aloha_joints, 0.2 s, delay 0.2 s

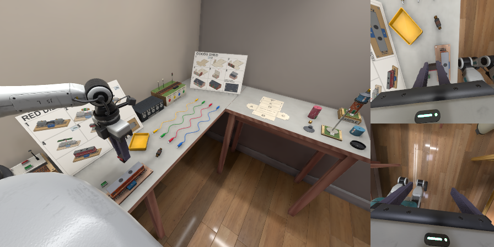R joints -9 135 35 111 139 -90 39, 345 -274 377, 0 0 -100, 0 -100 0, 128. L joints 76 102 -85 122 -92 81 25, 293 461 104, 0 0 -100, 7 -100 0, 25. Torso joints 321. Base. Head 37 39. Camera 138 52 553, 62 47 -63, 60 -80 0
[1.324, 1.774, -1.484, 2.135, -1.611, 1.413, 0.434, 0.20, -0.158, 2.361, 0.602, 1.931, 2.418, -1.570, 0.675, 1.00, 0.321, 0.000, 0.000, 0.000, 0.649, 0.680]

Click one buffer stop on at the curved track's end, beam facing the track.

[1.317, 1.799, -1.483, 2.157, -1.611, 1.405, 0.362, 0.00, -0.158, 2.360, 0.602, 1.932, 2.418, -1.570, 0.676, 1.00, 0.321, 0.000, 0.000, 0.000, 0.648, 0.679]
